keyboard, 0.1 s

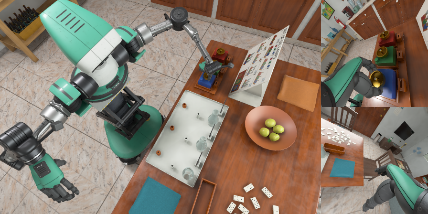R -379 657 98, -1 100 0, 53 0 -85, 96, tips 15 -12 123, 21 106 124, 4 106 125, -13 107 122, -28 104 102. L 192 997 745, 0 100 0, 9 0 -100, 48, tips 15 -12 125, 24 -74 126, 6 -74 125, -10 -43 56, -22 -42 51. Base. Camera 1092, -9 88 47, 99 10 0

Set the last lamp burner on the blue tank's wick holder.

L> e3 x15
